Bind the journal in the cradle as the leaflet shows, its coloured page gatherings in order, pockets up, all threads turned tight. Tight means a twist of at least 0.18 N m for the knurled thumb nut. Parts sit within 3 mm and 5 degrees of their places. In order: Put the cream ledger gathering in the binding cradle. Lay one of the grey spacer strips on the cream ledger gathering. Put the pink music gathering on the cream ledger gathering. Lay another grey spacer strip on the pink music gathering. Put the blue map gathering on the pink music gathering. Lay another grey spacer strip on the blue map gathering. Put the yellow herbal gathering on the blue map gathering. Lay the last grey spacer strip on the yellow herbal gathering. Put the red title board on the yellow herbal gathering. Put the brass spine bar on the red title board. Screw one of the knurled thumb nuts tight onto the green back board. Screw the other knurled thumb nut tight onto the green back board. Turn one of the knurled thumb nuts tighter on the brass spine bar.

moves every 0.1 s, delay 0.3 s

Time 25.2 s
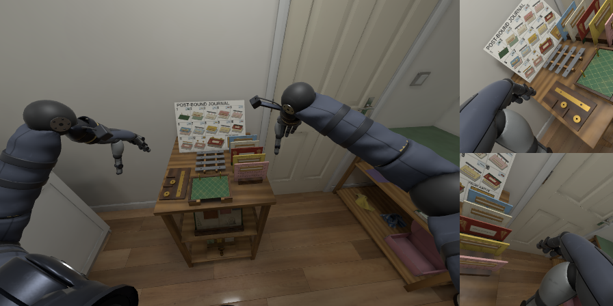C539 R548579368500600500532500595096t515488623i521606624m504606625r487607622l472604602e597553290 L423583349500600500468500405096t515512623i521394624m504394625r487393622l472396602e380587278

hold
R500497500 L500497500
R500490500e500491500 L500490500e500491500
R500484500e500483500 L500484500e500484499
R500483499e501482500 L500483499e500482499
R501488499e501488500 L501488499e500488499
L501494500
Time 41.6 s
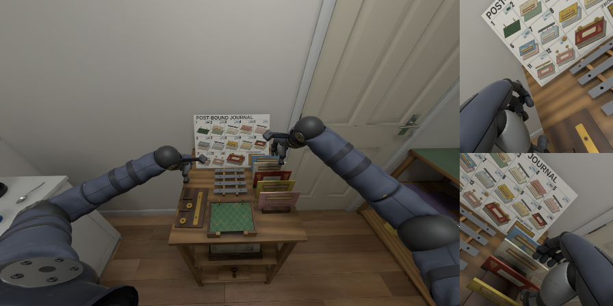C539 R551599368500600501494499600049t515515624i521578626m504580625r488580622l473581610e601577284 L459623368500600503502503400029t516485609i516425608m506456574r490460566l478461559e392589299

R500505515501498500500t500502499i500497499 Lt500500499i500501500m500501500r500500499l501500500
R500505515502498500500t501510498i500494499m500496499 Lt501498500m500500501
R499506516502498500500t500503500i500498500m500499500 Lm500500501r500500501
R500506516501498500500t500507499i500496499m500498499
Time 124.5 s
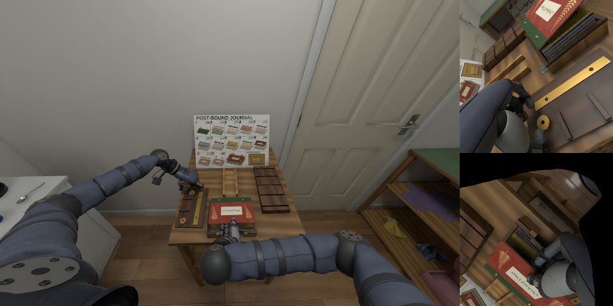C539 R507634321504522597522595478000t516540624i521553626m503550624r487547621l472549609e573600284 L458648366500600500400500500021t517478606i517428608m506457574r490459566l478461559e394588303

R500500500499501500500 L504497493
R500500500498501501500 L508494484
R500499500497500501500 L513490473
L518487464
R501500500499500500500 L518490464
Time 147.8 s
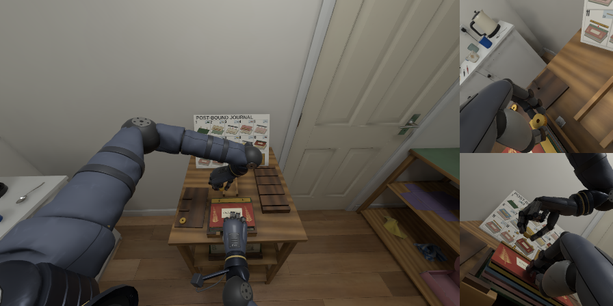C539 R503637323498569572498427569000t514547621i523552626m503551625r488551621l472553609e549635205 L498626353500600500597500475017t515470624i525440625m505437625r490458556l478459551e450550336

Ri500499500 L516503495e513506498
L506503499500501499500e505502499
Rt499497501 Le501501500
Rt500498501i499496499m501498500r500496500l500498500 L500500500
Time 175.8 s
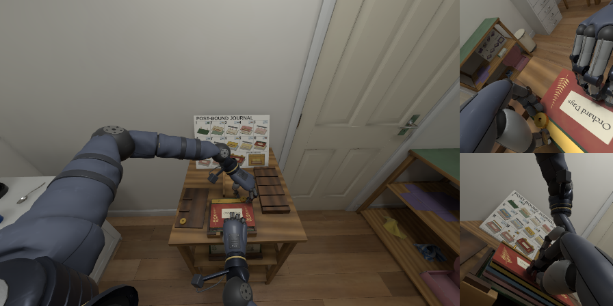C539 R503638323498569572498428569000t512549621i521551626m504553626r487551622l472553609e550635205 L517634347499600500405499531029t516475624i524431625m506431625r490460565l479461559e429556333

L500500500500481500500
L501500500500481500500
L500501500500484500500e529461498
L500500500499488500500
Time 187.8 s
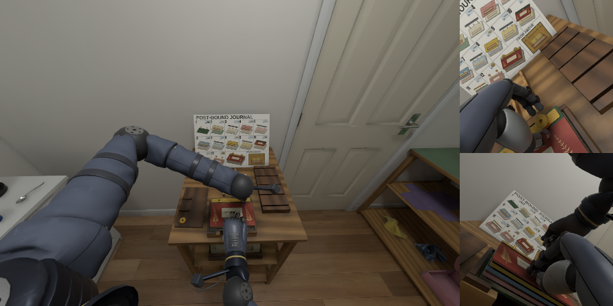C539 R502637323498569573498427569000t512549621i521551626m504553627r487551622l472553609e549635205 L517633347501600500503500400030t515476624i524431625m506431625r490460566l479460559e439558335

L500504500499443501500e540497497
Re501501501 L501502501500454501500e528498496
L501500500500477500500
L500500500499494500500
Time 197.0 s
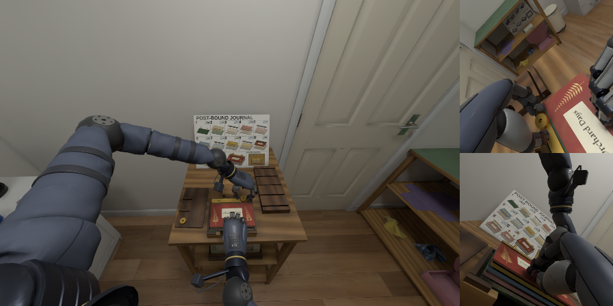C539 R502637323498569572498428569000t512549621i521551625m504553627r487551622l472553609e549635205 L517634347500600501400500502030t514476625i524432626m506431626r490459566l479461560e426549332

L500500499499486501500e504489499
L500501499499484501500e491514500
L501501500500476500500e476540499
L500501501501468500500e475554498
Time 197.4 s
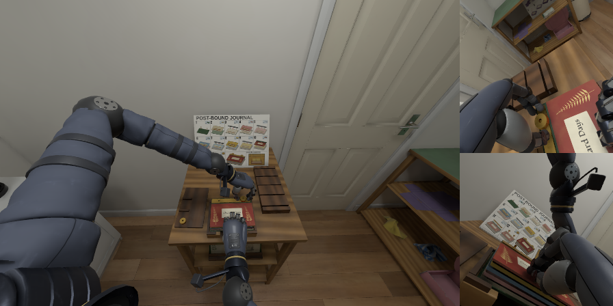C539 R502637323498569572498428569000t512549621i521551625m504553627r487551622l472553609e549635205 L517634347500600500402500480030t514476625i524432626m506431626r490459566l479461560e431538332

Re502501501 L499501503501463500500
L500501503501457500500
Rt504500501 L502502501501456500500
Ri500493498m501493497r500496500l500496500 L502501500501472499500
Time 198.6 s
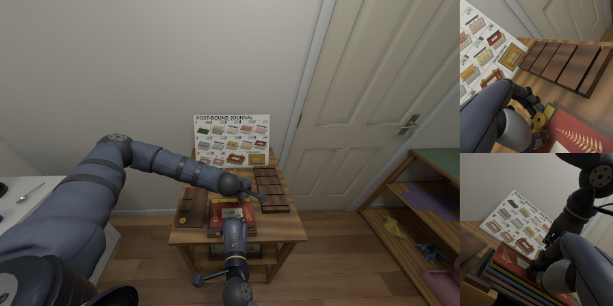C539 R502637323498569572498428569000t512549622i522550625m503553628r487548622l472550610e549635205 L517635347500600501454501411030t514476625i524432626m506431626r490459566l479461560e428562333

hold
Lt501498500i500502500m500502500
Lt501494500i500506500m500506500
hold
L500500500500501500500t500494500i500506500m500506500
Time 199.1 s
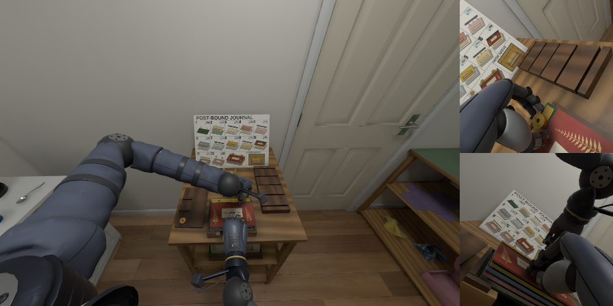C539 R502637323498569572498428569000t512549622i522550625m503552627r487547622l472549609e549635205 L517635347500600501454501411030t514476625i524432626m506431626r490459566l479461560e429562333

L500500500500504500500t500499500i500506500m500501500
L500500500500514500500t500491498i499504499m500505498l500500499
L500500500499524500500t502475491i498511496m499512494r500500497l500500498
L499500501500529500500t504462482i497517492m499519490l501500497e486487496
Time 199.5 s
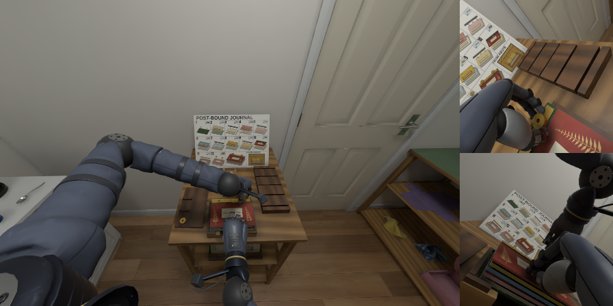C539 R502637323498569572498428569000t512549622i522550625m503552627r487547622l472549609e549635205 L517635347500600501453501412020t515471625i524437626m506435626r490459566l479461560e429562333

L500500501500531500500t505460479i496520491m499520490r500500497
L500500500500531500500t504460480i496521491m499520490r500500497l501499497
Re500500501 L501500500500531500500t503461480r500500497e503475501
L501500500500527500500t501461480r500500497l500500498
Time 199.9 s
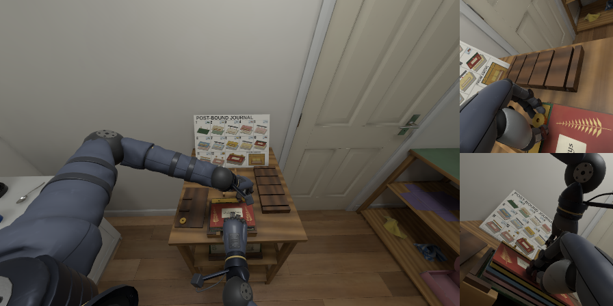C539 R503637323498569572498428569000t512549622i522549625m503552627r487547622l472549609e550635205 L517635347500600501424500434016t517468624i525439625m506437625r490459564l479460558e424559331

L501499501500523500500i495519492r500500497l500500498
L501499502500521500500e508492502
L502499502500521500500t498463481m503519491r500499497l500499498e497513500
L501499502500522500500e492530499
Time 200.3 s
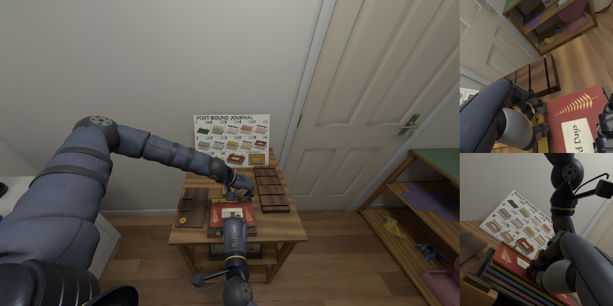C539 R503637323498569572498428569000t512549622i522550625m503552627r487547622l472549609e550635206 L517635346500600501404500472012t520467624i525441625m502439624r490459560l479460555e424549331

Rr500499499 L501499502500525500500
L501499502500528499500t495463481i498521491r499499499l500499498
L502499502500531499500
L502499502500532500500t494463481
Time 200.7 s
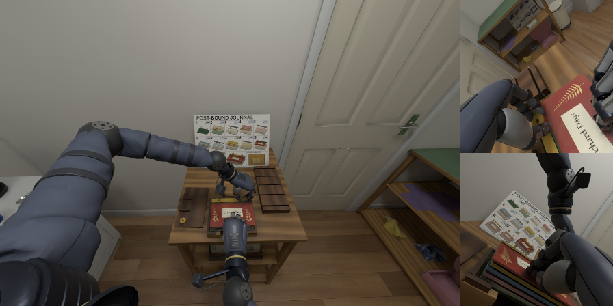C539 R503637323498569572498428569000t512549622i522550625m503553627r487547622l472549609e550636206 L517635347500600500400500504012t521466624i523439625m501440624r490459557l479459552e424552332

L503499501500532500500t493463480i494518491m504518490r500499499
L504499501500532500500i493516493m504520489e526507506
L504499501500532500500e529505506
L504499501500533500500t492464481i494517492e532503506
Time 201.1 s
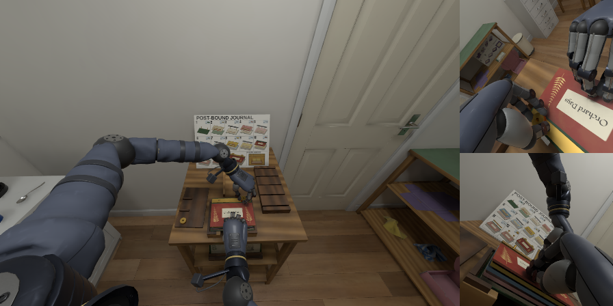C539 R503637323498569572498428569000t512549622i522549625m503553627r487546621l472549609e550636206 L517635347500600500412500548009t521465624i527443624m501440625r490458556l478458551e427562332

L504499503501528500500t501462480m497521490
L505499504501516500500
hold
Lt496472484i499517493m498520490
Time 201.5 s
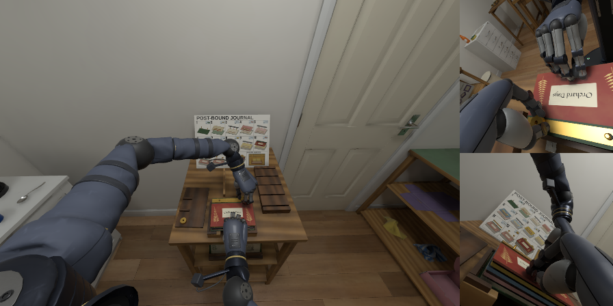C539 R503637323498569572498428569000t512549621i522549625m503553627r487546621l472549609e550635206 L517635347501600500444501583011t520466624i522444624m511437625r490457556l478458551e439565335

Lt494483490m499517491
Lt494486492m501513493
L497500505500500501500t490500500i501510496m503503498r500501502l501501502
L496500504t488520508i501496500m502490503r500502507l501502505
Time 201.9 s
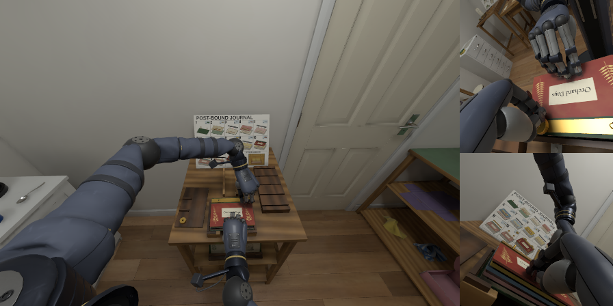C539 R502637323498569572498428569000t513549622i522550625m503552627r487546621l472549609e549636206 L518635346502600500452501587000t528444615i521443624m502448622r490457556l478458551e442566335

Lt489531509i502489501m501482504r500502506l501503506
Lt489531509m501481504l500502506
Lt486535508m501489502r500500502
Lt487534506r500500502l500500503
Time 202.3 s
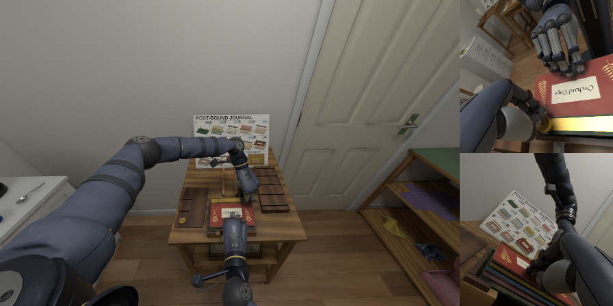C539 R502637323497569572499428569000t513549622i522549625m503552627r487546621l472549609e549636206 L518634346502600500452501588000t528446616i522440625m505445622r490459560l479460554e443565335

Lt487532504m501500500r500500502
Lt488531503m500501500r500500502
Lt489529502r500500502
Lt501500501
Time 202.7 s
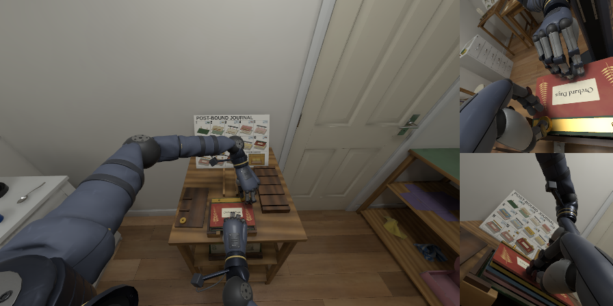C539 R503637323498569572498428569000t512549622i522549625m503552627r487546621l472549609e549636206 L518633347502600500451501587020t518465621i523431626m506430625r490460564l478461559e442565336

Lt506486501
Lt507483500
hold
hold
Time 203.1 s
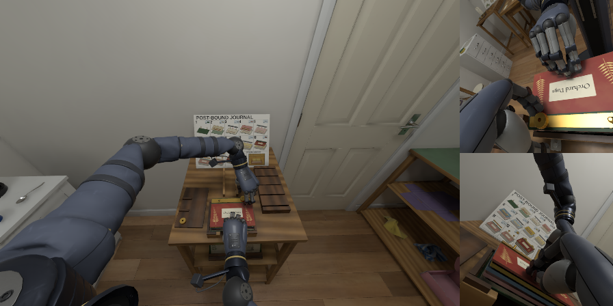C539 R503637323498569572498428569000t512549622i522549625m503552627r487546621l472549609e549635205 L517635347501600500451500587043t509489625i523431626m506431625r490460566l479461560e443565335

hold
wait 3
L499500501500498500500
L499500501500495501500
L500499500500491501500
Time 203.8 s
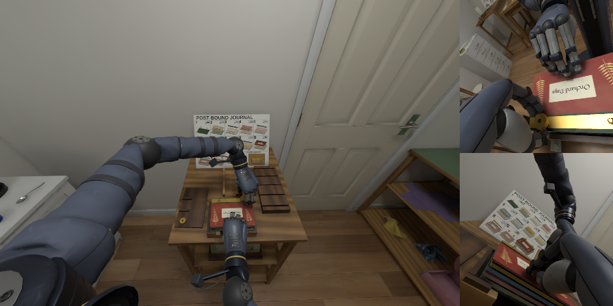C539 R502637323498569572498428569000t512549622i522549625m503552627r487546621l472549609e549635205 L517635347501600500451500587030t515476624i523431626m506431625r490460566l479461560e443565335

L501499500500484500500
L500499500500469500500
L499498500500456500500e463490493
L499497500500455499500
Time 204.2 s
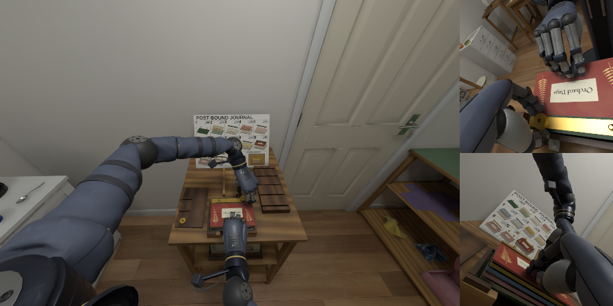C539 R502637323498569572498428569000t513549622i522549625m503552627r487546621l472549609e549635205 L517634347500600500442500582030t515476624i523431626m506431625r490460566l479461560e441565335

L500499499500458499500e477475495
L501500499500463500500
L501499500500470500500
L500500500500475500500
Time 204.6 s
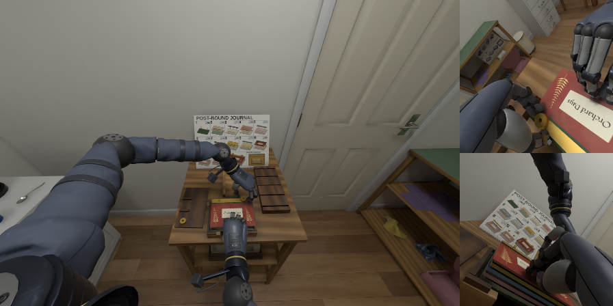C539 R503637323498569572498428569000t512549622i522549625m503552627r487546621l472549609e550635205 L517634347500600500406500533030t515476624i523431626m506431625r490460566l479461560e427562332

L500500500500477500500
L501500500499477500500e497496499
L501501499499474500500e487523497
Re500501500 L500502500500470500500e486538495
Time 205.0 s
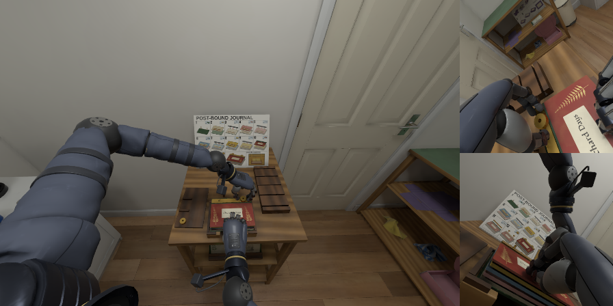C539 R503637323498569572498428569000t512549622i522549625m503552627r487546621l472549609e549635205 L517634347499600501401500490030t515476624i523431626m506431625r490460566l479461560e424550331

L500500502501467500500e491542495
L500500503501462500500e501539497
L501502502501454500500
L502502501501461500500
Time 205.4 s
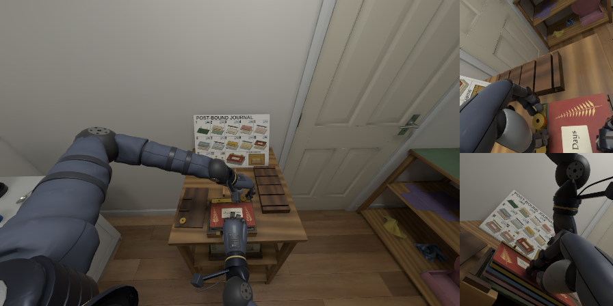C539 R503637323498569572498428569000t512549622i522549625m503552627r487546621l472549609e549636205 L517634346499600500413499451030t515476624i523431626m506431625r490460566l479461560e421556330

L501501500501480500500
L500501500500495500500
hold
hold
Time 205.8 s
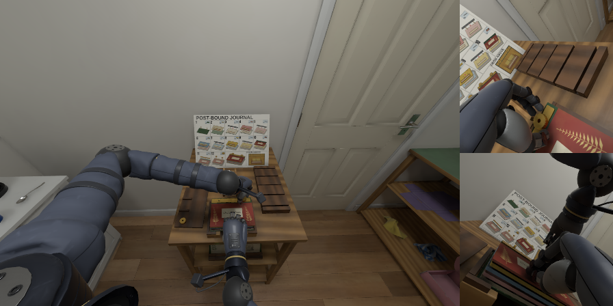C539 R502637323498569572498428569000t513549622i522549625m503552627r487546621l472549609e549635205 L517634347500600501453500412030t515476624i523431626m506431625r490460566l479461560e425570330

Lt500497500i500505500m500505500
hold
L500500500500501500500t500497500i500506500m500505500
L499500500500504500500t500496500i500506500m501500500
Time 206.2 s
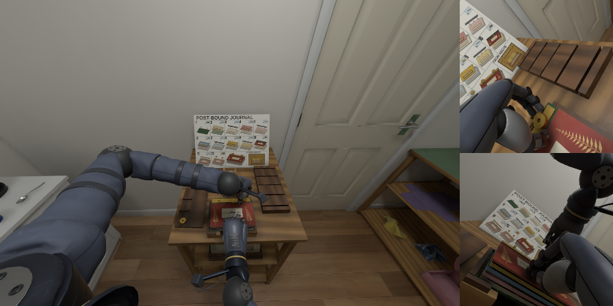C539 R503637323498569572498428569000t513549622i522549625m503552627r487546621l472549609e549635205 L517635347500600500454500411029t515476624i523431626m506431625r490460566l479461560e426570331

L499501500500512500500t500496500i500504500
L500501500500519500500t500496500i500501499e488489498
L499500500500523500500t501487496i499509497m499508497r500500499l500500499
L499500500500525500500t503472489i497517494m499516494r500500497l501500497
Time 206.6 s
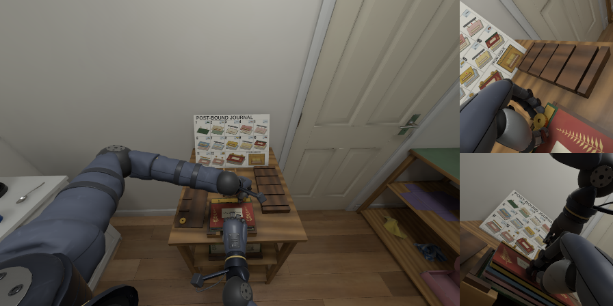C539 R502637323498569572498428569000t513549622i522549625m503552627r487546621l472549609e549635205 L517634347500600501450501414021t515472624i524437626m506435626r490460566l479461560e425570330

L500500501500526500500t504462481i496523491m499521490
L500500500500526500500r500500497l501499497
L500500500499526500500t501469486i497520492m498516493r500500497l501499497
L500500499499524500500t500471488i498519493m497514494
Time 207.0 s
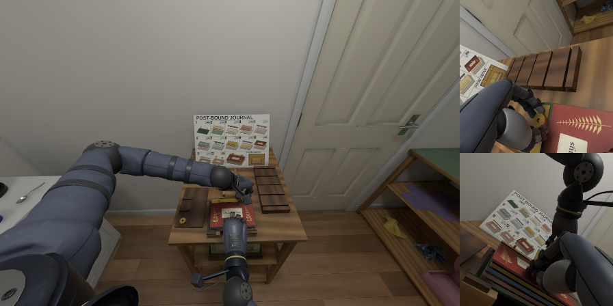C539 R502637323498569572498428569000t513549622i522549625m503552627r487546621l472549609e549635205 L517635347500600501423500436017t517469624i524438626m506437625r490460564l479461558e421566329

L500500500500515500500t500468485i498520492m498516493r500500497l500500498
L500500500t498471488i498519493m500513494l500500498
Li497518493r500499497l500500498
Lt499468485i496520492m500515493l500499498
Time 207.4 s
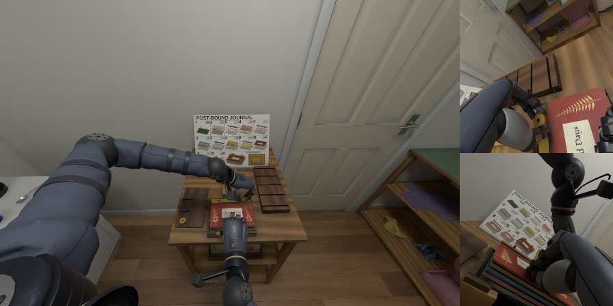C539 R502637323498569572498428569000t513549622i522549625m503552627r487546621l472549609e549635205 L517635347500600500405500468016t518469624i523438626m505438625r490460561l479460555e419560329

L500500500500502500500t500462481i496522490m500518491r500499498e502496501
L500500500500512500500l500499499e503489502
L499500500500522500500r499499499l500499499
L500500501500527500500t500463481i496522491
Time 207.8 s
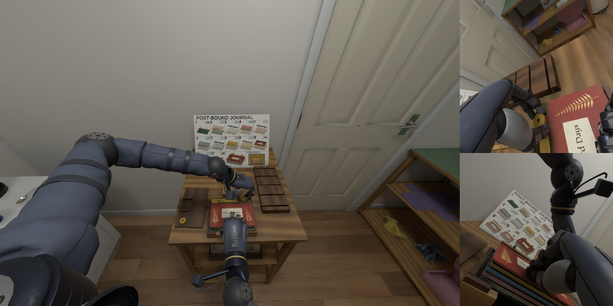C539 R502637323498569572498428569000t513549622i522549625m503552627r487546621l472549609e549635205 L517635347500600500405500470016t518469624i523438626m506438625r490459558l479460552e420559329

L500500501500529500500
L500500501500522499500t499463481r500499499
L501500501500510499500
hold
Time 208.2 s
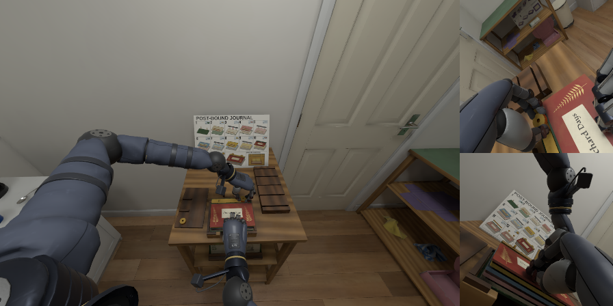C539 R502638323498569572498428569000t513549622i522549625m503552627r487547621l472549609e549635205 L517635347500600500400500502014t517468624i526441625m505438625r490458557l478458551e421558331

hold
L501500501501514501500
L501500501501527501500
L501500502500531500500e518509505
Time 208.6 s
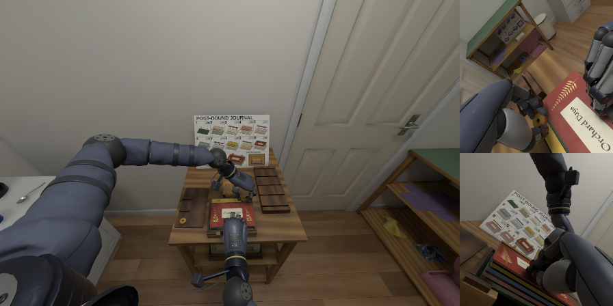C539 R503638323498569572498428569000t512549622i522549625m503552627r487547621l472549609e549635205 L517635347501600500401501516014t517468624i526442625m505438625r490457556l478458551e423561331

L501499501500529500500
L502499501500519500500
hold
Lt498463482
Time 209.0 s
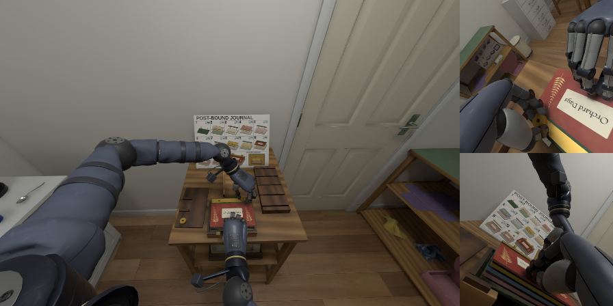C539 R503637323498569572498428569000t512549621i522549625m503552627r487547621l472549609e549635205 L517635347501600500413500550014t517468624i526441625m505438625r490457556l478458551e427564332

hold
L502500501500502500500
L502500501500509500500
L502499501501515500500
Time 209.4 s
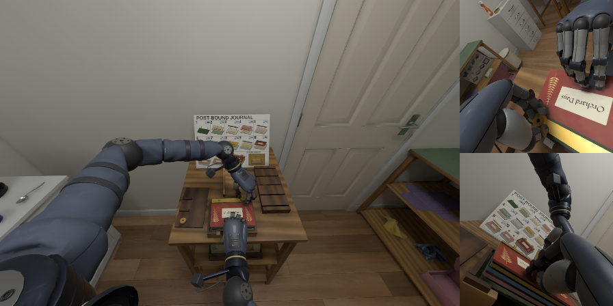C539 R503637323498569572498428569000t512549622i522549625m503552627r487546621l472549609e549635205 L517635347501600500419501559014t517468624i526441625m505438625r490457556l478458551e431565333

L502499501501512501500t497463481m500519491
hold
L502499501500501500500
hold
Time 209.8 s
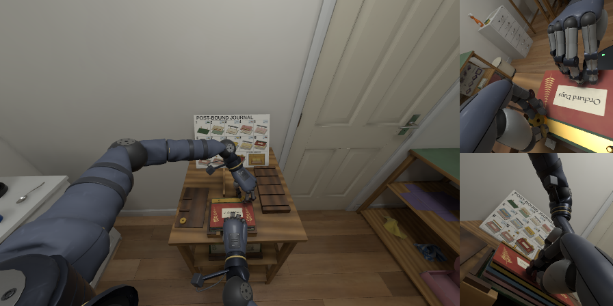C539 R503637323498569572498428569000t512549622i522549625m503552627r487546621l472549609e549635205 L517635347501600500428501570014t517468624i526441625m505438625r490457556l478458551e433566333

L503499501500502500500
L503500501501509500500
L503500501501515500500
L503499501500511500500
